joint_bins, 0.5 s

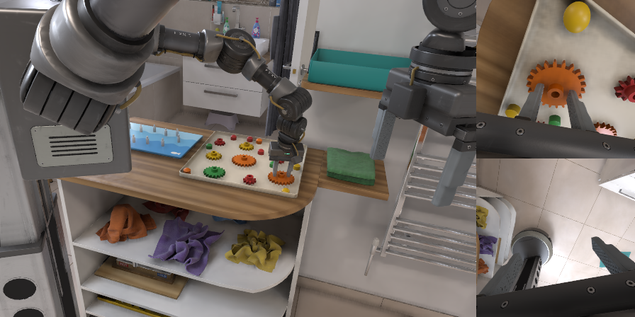R joints -30 137 34 101 -74 37 132, 477 -436 414, 0 0 -100, 0 -100 0, 110. L joints 85 6 -129 57 -62 6 -138, 627 226 30, 6 23 -97, -97 26 0, 38. Torso joints 796. Base. Camera 140 -755 619, 28 85 -45, 96 -28 6

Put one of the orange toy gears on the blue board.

128 128 128 128 128 128 128 255 128 128 128 127 128 129 128 34 128 128 128 128
